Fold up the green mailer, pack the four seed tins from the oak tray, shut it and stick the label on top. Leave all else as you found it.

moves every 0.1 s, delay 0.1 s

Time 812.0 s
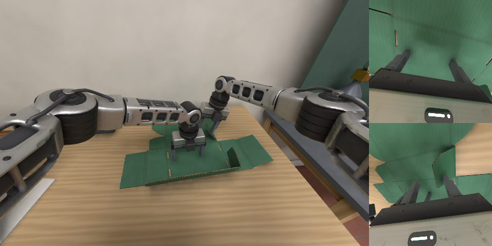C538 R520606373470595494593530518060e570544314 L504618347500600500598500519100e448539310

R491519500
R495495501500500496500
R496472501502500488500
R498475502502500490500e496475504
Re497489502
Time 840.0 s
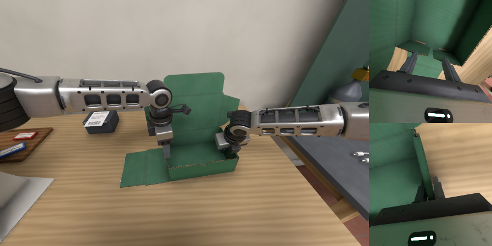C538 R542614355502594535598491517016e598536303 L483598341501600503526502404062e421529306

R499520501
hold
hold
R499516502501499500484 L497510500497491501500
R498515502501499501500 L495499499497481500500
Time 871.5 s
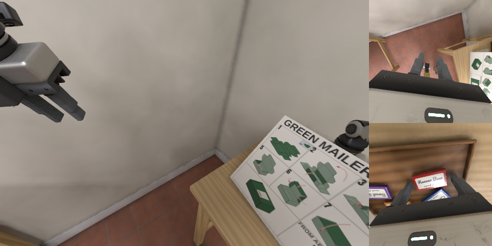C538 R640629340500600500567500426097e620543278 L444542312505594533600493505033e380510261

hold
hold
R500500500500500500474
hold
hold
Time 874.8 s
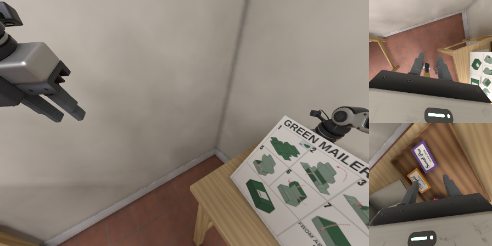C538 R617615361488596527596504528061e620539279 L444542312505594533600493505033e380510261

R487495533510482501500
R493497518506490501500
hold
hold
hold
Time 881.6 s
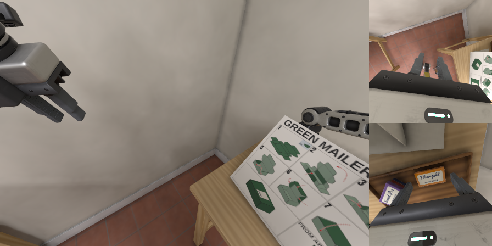C538 R608625351500600500446500584096e615540286 L444542312505594533600493505033e380510261

R500513501
R500508500
R500504500
hold
hold
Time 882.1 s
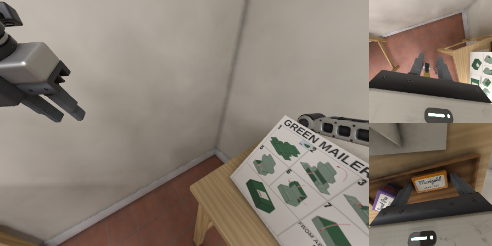C538 R608629351500600500446500584096e614542287 L444542312505594533600493505033e380510261

R500500500500500500474
hold
hold
hold
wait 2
R500486500
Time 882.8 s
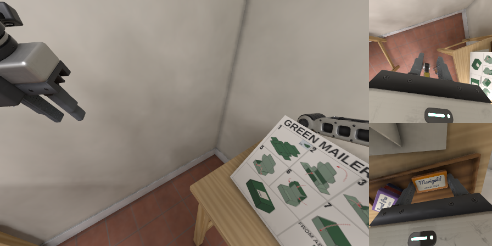C538 R608629351500600500446500584079e614542287 L444542312505594533600493505033e380510261

R501472499500499500500
R506464493500494500500
R513465484500487500500
R523478473500477500500
R531493465499468500500
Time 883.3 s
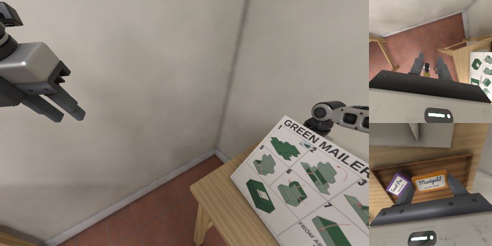C538 R614614345500600501430500571079e622536276 L444542312505594533600493505033e380510261

R534500462499465500500
R532502463500467500500
R522510473500477500500
R511517486499487500500
R505516495
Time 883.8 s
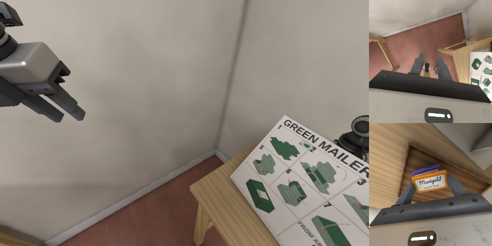C538 R627618329500600500405500530079e628536262 L444542312505594533600493505033e380510261

R501510499500499500510
R500505500
hold
R500500500
hold
hold
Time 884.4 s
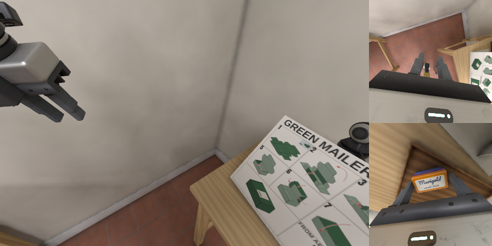C538 R628620329500600500404500529089e628537262 L444542312505594533600493505033e380510261

hold
R500503500500500500504
R500506500
R500510500e499498505
R500512500
R500513501
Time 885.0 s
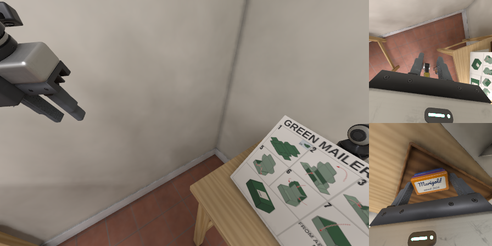C538 R628624329500600500404500529093e627537264 L444542312505594533600493505033e380510261

R500514500
R500511500
R500507500
R500504499
hold
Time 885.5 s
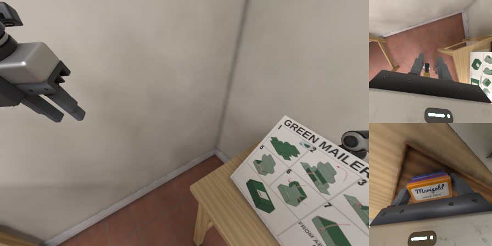C538 R628629329500600500404500529093e626538266 L444542312505594533600493505033e380510261

R500500500
R500500500500500500476
hold
hold
hold
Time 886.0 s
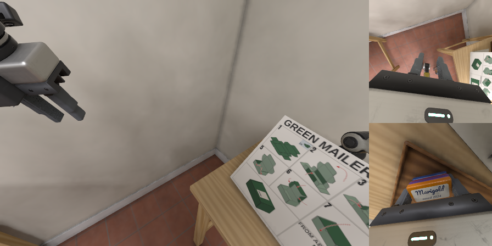C538 R628629329500600500404500529080e626538266 L444542312505594533600493505033e380510261

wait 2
R500487501
R500473501
R499459501500505500500
R499453501500511500500
R498454502500520500500
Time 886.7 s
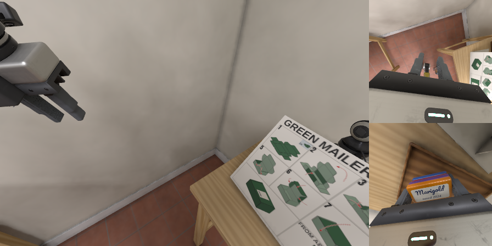C538 R628614329500600500407500536080e628535261 L444542312505594533600493505033e380510261

R498459503500529500500
R498462504500533500500
R498463504500533500500
R496464505500533500500
R494464506500533501500
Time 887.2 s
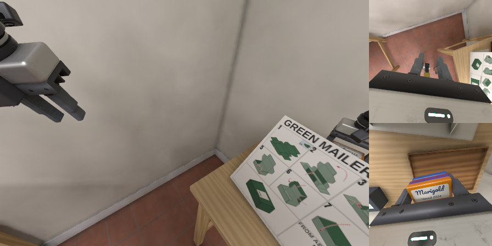C538 R626593331500600501443499582080e629533259 L444542312505594533600493505033e380510261

R490462508499532501500
R485459511499533500500e495489514
R478456515500533500500e494486518
R472455518500533500500e491484522
R470456519500533500500
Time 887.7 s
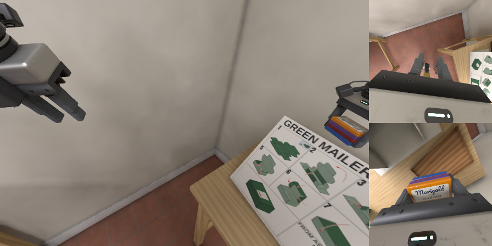C538 R616570338500600501501499600080e626527267 L444542312505594533600493505033e380510261

R469456519500533500500
R466460516500533500500
R462466511500533500500
R455477504500533500500
R448487498500533500500e489488513
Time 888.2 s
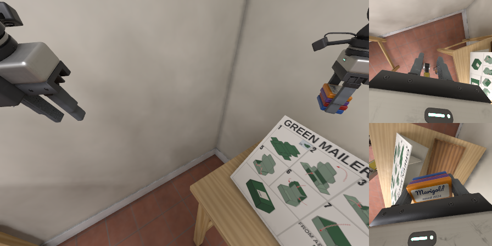C538 R596551344501600501559499580080e618518279 L444542312505594533600493505033e380510261

R444494493500533500500e489489512
R442497491500533501500e488490513
R441499490500532501500e486491515
R442499490500531501500e483490517
R448499491500528501500e483490516
